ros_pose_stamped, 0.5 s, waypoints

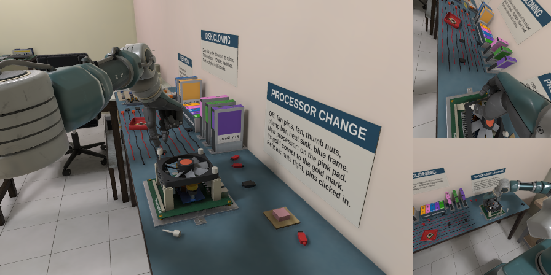R 521 -79 136, 0 -8 -100, 68 73 -6, 12, tips 15 28 124, 16 66 126, 7 43 74, -10 40 66, -22 39 60. Base. Camera 371 -772 429, 34 86 -38, 93 -37 -1
pose: {position: {x: 0.5206, y: -0.0786, z: 0.1362}, orientation: {x: 0.367, y: 0.929, z: -0.036, w: 0.014}}
gripper: {position: 0.0120}
thumb: {thumb_x: 0.0153, thumb_y: 0.0276, thumb_z: 0.1244}
index: {index_x: 0.0155, index_y: 0.0659, index_z: 0.1257}
middle: {middle_x: 0.0066, middle_y: 0.0434, middle_z: 0.0742}
ring: {ring_x: -0.0098, ring_y: 0.0404, ring_z: 0.0656}
little: {little_x: -0.0216, little_y: 0.0393, little_z: 0.0598}
base: {forward: 0.0000, left: 0.0000, turn_left: 0.000}

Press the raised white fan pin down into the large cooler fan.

pose: {position: {x: 0.5239, y: -0.0738, z: 0.1216}, orientation: {x: 0.366, y: 0.930, z: -0.028, w: -0.025}}
gripper: {position: 0.0123}
thumb: {thumb_x: 0.0154, thumb_y: 0.0272, thumb_z: 0.1244}
index: {index_x: 0.0154, index_y: 0.0658, index_z: 0.1257}
middle: {middle_x: 0.0066, middle_y: 0.0435, middle_z: 0.0744}
ring: {ring_x: -0.0099, ring_y: 0.0402, ring_z: 0.0652}
little: {little_x: -0.0210, little_y: 0.0394, little_z: 0.0597}
